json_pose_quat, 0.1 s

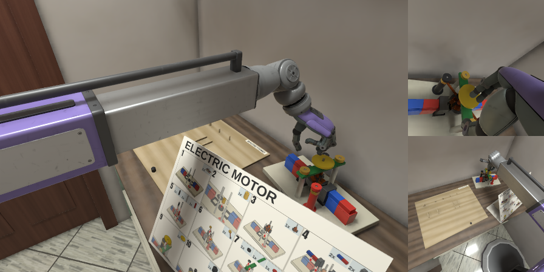R 889 -48 180, 0 2 -100, 73 -69 -1, 38, tips 15 19 122, 24 72 123, 7 72 123, -9 31 79, -18 32 70. Base. Camera 386 -352 584, 41 72 -57, 86 -51 -3
{"arm": {"position": [0.889, -0.048, 0.180], "rotation": [0.008, -0.919, -0.395, -0.003], "gripper": 0.038, "thumb": [0.015, 0.019, 0.122], "index": [0.024, 0.072, 0.123], "middle": [0.007, 0.072, 0.123], "ring": [-0.009, 0.031, 0.079], "little": [-0.018, 0.032, 0.070]}, "base": [0.000, 0.000, 0.000]}

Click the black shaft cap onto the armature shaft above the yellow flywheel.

{"arm": {"position": [0.848, -0.009, 0.184], "rotation": [0.008, -0.916, -0.402, -0.002], "gripper": 0.030, "thumb": [0.015, 0.025, 0.122], "index": [0.024, 0.069, 0.123], "middle": [0.007, 0.069, 0.123], "ring": [-0.009, 0.031, 0.078], "little": [-0.018, 0.033, 0.071]}}
